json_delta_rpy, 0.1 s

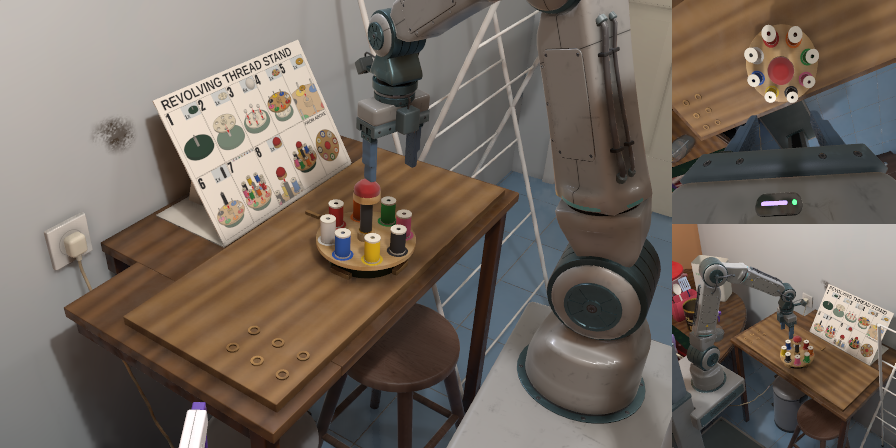R 436 -175 1013, 0 -1 -100, -41 -91 0, 75. Camera -14 781 1580, 42 -73 -54, -86 -50 0

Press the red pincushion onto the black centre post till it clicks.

{"arm": {"position": {"x": -5.7, "y": 2.3, "z": 2.7}, "rotation": {"roll": 0.1, "pitch": 0.2, "yaw": -0.1}}}
